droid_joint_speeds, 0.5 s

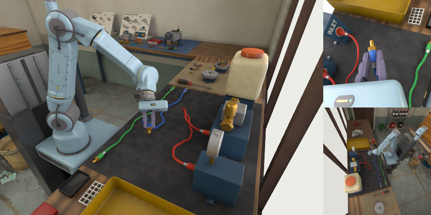R joints -32 12 -8 119 139 -70 140, 494 36 989, 41 -66 -63, -86 -52 -1, 16. Torso joints 394. Base. Camera 787 -388 1405, -40 73 -55, 88 47 -1

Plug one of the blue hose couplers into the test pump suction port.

[-0.01, 0.04, 0.15, -0.12, -0.36, 0.42, -0.41, 0.99, 0.000, 0.000, 0.000, 0.000]
